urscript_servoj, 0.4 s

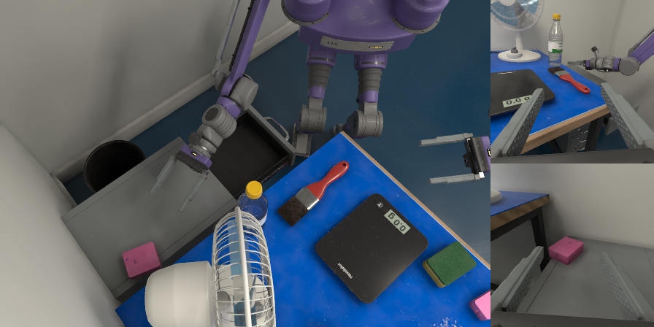R joints 24 45 139 128 -4 62, 623 -513 726, 86 -46 -21, -48 -87 -8, 80. L joints 16 36 122 88 94 90, 529 97 854, 18 -98 -8, -96 -19 19, 80. Torso joints 160. Camera 1002 -298 1707, -45 -3 -89, -9 100 1
servoj([0.4256, 0.7928, 2.4318, 2.2287, -0.0614, 1.0904]) # right
rq_move(0) # right
servoj([0.2733, 0.6325, 2.1319, 1.5324, 1.6485, 1.5644]) # left
rq_move(0) # left
set_torso([0.160])

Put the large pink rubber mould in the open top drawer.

servoj([0.3268, 0.8961, 2.1300, 2.3564, -0.4300, 1.0197]) # right
